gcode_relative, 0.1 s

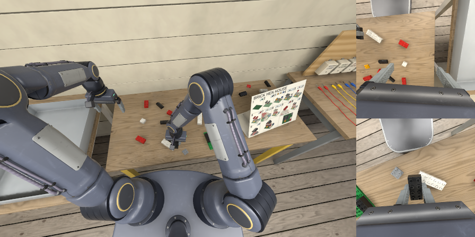R 367 22 75, 0 0 -100, 8 100 0, 30. L 437 345 307, 0 0 -100, 0 100 0, 110. Base. Camera 44 3 836, 55 1 -83, 2 -100 0

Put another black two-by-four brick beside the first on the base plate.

T1 G91 G1 X8.6 Y-26.9 Z2.4 A0.1 B0.0 C2.1 S0.0
